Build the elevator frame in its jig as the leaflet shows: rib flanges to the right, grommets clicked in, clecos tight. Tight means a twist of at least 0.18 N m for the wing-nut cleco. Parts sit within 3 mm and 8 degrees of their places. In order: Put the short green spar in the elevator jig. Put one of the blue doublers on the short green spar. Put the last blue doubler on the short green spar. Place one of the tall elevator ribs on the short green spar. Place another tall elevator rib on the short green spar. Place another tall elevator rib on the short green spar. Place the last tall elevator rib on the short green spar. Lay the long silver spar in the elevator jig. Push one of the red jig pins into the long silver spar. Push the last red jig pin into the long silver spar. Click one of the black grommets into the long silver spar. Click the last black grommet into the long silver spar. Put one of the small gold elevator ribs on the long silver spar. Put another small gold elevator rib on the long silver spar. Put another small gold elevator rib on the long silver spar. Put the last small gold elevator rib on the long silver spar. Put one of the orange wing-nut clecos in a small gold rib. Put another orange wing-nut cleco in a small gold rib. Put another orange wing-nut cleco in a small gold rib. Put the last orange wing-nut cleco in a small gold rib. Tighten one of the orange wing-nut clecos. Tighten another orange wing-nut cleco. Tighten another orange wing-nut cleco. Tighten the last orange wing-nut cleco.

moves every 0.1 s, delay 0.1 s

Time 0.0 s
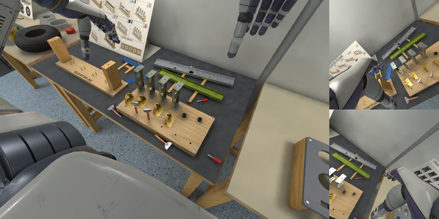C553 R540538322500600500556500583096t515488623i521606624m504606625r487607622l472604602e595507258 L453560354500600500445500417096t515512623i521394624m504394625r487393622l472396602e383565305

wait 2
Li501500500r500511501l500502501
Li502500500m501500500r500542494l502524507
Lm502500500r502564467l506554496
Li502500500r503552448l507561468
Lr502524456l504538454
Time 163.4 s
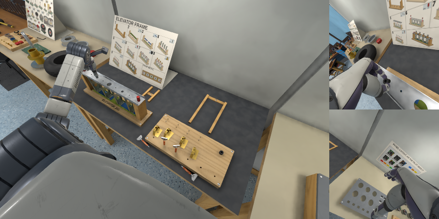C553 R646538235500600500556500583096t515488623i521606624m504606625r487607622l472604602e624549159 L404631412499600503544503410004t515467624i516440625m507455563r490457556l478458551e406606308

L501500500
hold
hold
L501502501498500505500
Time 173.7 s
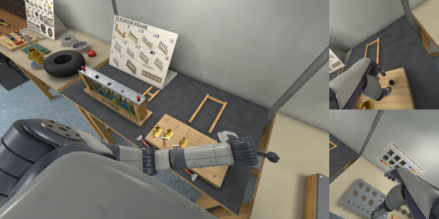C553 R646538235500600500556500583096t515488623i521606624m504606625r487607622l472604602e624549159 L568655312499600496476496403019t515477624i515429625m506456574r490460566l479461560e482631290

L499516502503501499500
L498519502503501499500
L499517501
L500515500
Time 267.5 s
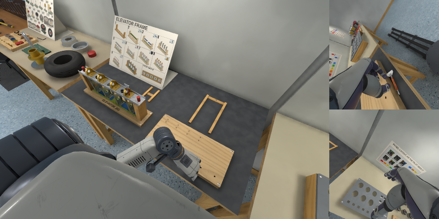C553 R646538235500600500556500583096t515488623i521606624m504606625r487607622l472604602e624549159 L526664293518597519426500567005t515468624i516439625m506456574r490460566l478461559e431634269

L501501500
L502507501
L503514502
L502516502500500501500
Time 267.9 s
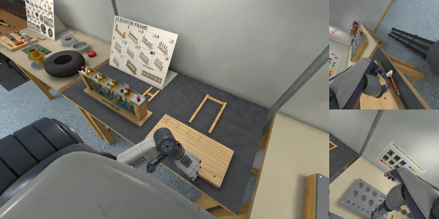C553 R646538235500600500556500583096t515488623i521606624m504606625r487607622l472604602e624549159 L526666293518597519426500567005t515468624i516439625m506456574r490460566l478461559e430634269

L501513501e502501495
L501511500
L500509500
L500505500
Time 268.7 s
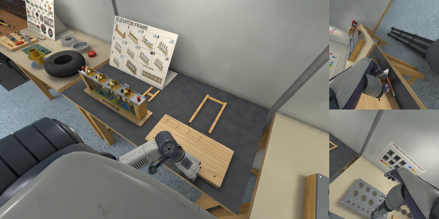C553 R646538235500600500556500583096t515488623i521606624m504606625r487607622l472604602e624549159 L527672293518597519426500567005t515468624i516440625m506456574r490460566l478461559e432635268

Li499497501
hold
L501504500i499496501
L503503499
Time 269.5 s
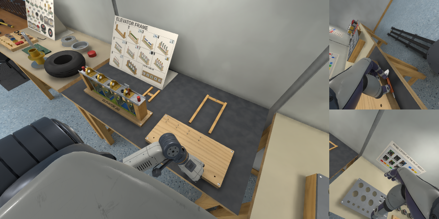C553 R646538235500600500556500583096t515488623i521606624m504606625r487607622l472604602e624549159 L532672291517597519426500567008t514470625i515439625m506456574r490460566l478461559e435635267

L529503481t502496500e517504505
L528503481t502495499e516503510
L528503481t502494499e515502515
L528502482t502495499e515501520
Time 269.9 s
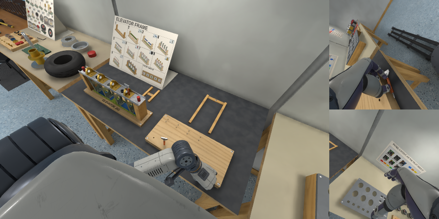C553 R646538235500600500556500583096t515488623i521606624m504606625r487607622l472604602e624549159 L543672283517597520426499567006t514469625i516439625m506456574r490460566l478461559e442637269

L528502482i500499500e517500522
L526502482e518500520
L521500486i499500500e515499515
L514498490t501502500i499495500e511499511
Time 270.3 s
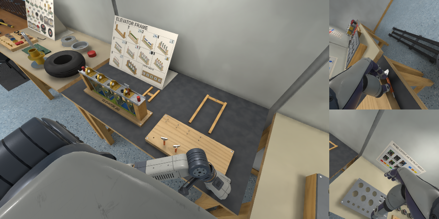C553 R646538235500600500556500583096t515488623i521606624m504606625r487607622l472604602e624549159 L554671276517597520426499567005t515468624i516438625m506456574r490460566l478461559e450637278

L507493495500500499500t501504500e505498510
L501490499t500506500i500496500e501498511
L499492501t499504500
hold
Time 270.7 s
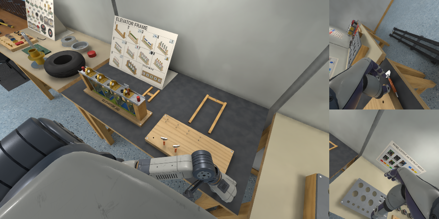C553 R646538235500600500556500583096t515488623i521606624m504606625r487607622l472604602e624549159 L556669274517596520426499567010t516471624i515434625m506456574r490460566l478461559e452637282

hold
hold
L500493500
L500487500
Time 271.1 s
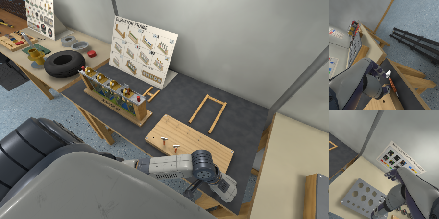C553 R646538235500600500556500583096t515488623i521606624m504606625r487607622l472604602e624549159 L556668274517597520426500567012t515472624i515434625m506456574r490460566l478461559e452637283

L500489500
hold
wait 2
Lt500502500i500497500
Lt500510502i499488502
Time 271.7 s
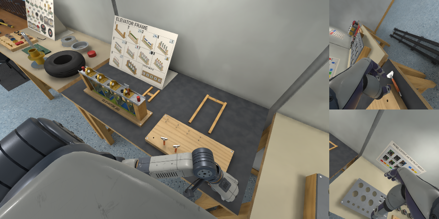C553 R646538235500600500556500583096t515488623i521606624m504606625r487607622l472604602e624549159 L556665274517597520426500567012t515472624i515434625m506456574r490460566l478461559e453636283

Lt500524502i499474502
Lt500533500i500468499
Lt500530497i501473496
hold
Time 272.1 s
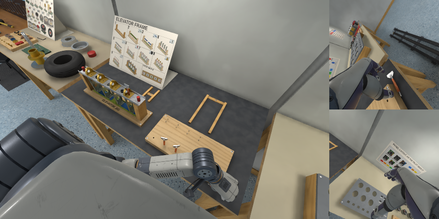C553 R646538235500600500556500583096t515488623i521606624m504606625r487607622l472604602e624549159 L556665274517597520426500567046t515494627i515409628m506456574r490460566l478461559e453636283

Li500493498
hold
hold
L500498501499506501500
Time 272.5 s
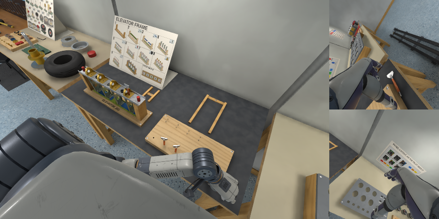C553 R646538235500600500556500583096t515488623i521606624m504606625r487607622l472604602e624549159 L556665274517597520426500567071t515512623i515394624m506456574r490460566l478461559e453636283

L499495501499514502500t500495501i500505501
L499493502498521503500t500489502i500511502
L499493501497525504500t500486501i500513501
L499493501498528505500t500488498i500513495
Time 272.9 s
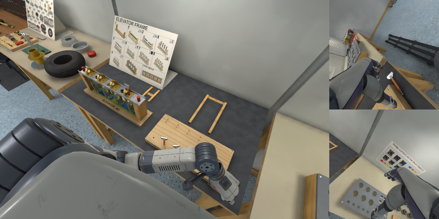C553 R646538235500600500556500583096t515488623i521606624m504606625r487607622l472604602e624549159 L556663274518597515439499580064t515507624i515400625m506456574r490460566l478461559e457635291

L500494501498530505500t500490493i500512490e530488524
L502495501498531506500t500490487i501513483e534487519
L504497500499530506500t501490485i501511487
L505500499499530506500t501488488i501510492e537481521
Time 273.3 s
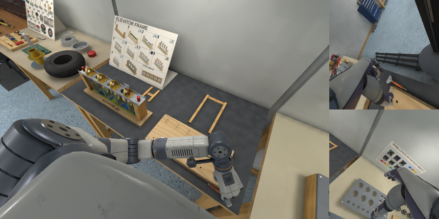C553 R646538235500600500556500583096t515488623i521606624m504606625r487607622l472604602e624549159 L556661274515599505479498598038t515491618i516419615m506456574r490460566l478461559e468630301

L506502500500530506500t501487493i501509498e539476523
L507505500500530506500i501505500e541472522
L507508498500529505500t501492499i501505500e541472516
L506513498501528505500t500499500i500502499e539475507
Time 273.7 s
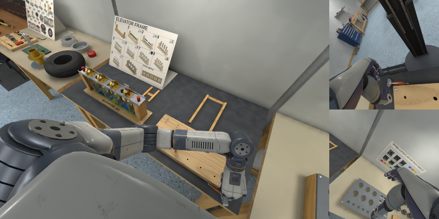C553 R646538235500600500556500583096t515488623i521606624m504606625r487607622l472604602e624549159 L558661274508600500523499597018t517477606i517430608m506456574r490460566l478461559e485620310

L505516497501525505500t500496498i501509496m500500498r500500498l501500498e536478500
L504518496501520504500t500500501i500502500m500500501r499500500l501500500e530482497
L503517497501515502500t501499500i500499501m500500501r500500501e523487496
L502511498501508501500t501493498i501506499m500500499r500500499l500500499e512493496
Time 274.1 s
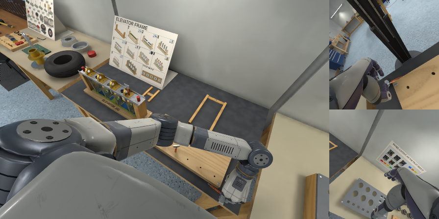C553 R646538235500600500556500583096t515488623i521606624m504606625r487607622l472604602e624549159 L560668273500600499557500582010t517472605i518436605m506457573r490460565l479461558e500610311

Lt500499500i500500501m500499500r501500500l500500501
Lt500495498i501506498m500500499r500500499l500500499
Lt500503502i499496502m500500501r500500501l500500501
hold
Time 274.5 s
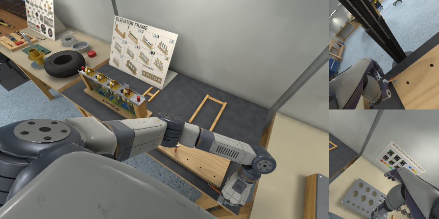C553 R646538235500600500556500583096t515488623i521606624m504606625r487607622l472604602e624549159 L560671272500600500563500578007t518469605i518437607m506456573r490460565l479461559e503609310

L500502500m500500501
L500505500500501500500
L499506500e501498501
L499506500e501497503
